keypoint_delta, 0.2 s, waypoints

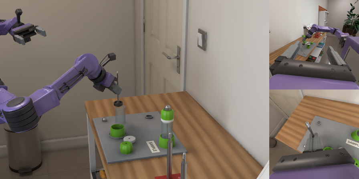R -78 576 1509, 50 69 53, 72 1 -69, 5. L -455 409 1748, 62 7 -78, -77 21 -60, 94. Camera 1630, 0 35 93, 100 1 0

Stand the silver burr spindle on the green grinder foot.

R464525488526499477514499479 L500500500
